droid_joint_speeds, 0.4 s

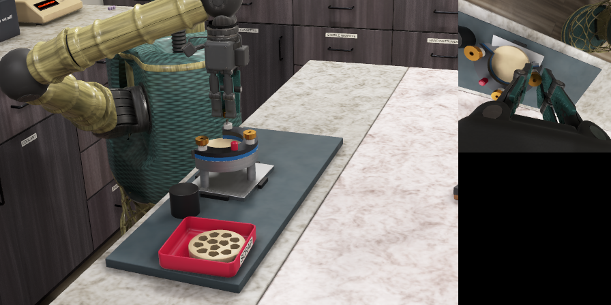R joints 124 32 91 89 120 109 -168, 688 -79 1177, 0 0 -100, -78 63 0, 21. Torso joints 431. Camera 2058 -535 1700, -87 29 -40, 34 94 -5

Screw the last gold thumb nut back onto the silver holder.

[-0.01, 0.01, 0.00, 0.02, -0.01, -0.02, 0.01, 0.99, 0.000]
